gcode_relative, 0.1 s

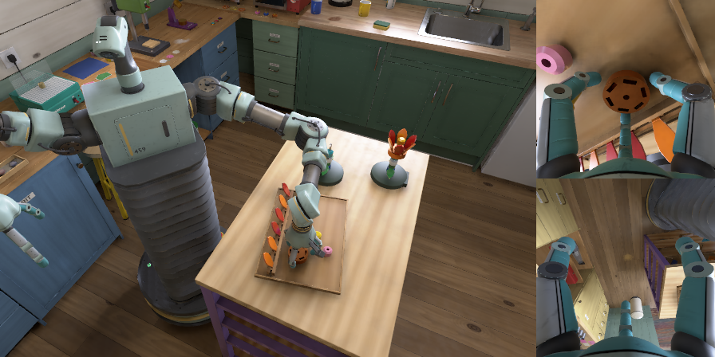R 377 -353 347, 0 0 -100, 0 100 0, 142, tips 0 -82 147, 71 41 147, -71 41 147. L 525 303 24, 0 0 -100, 60 -80 0, 77, tips 0 46 146, 40 -23 147, -40 -23 147. Base. Camera 995 -51 991, -61 32 -73, 46 89 0

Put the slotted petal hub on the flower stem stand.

T2 G91 G1 X0.0 Y0.0 Z0.0 A0.0 B0.0 C0.0 S68.9
T2 M100 (thumb) 0.0 -2.1 0.0
T2 M100 (index) -1.3 1.7 0.0
T2 M100 (middle) 1.3 1.7 0.0
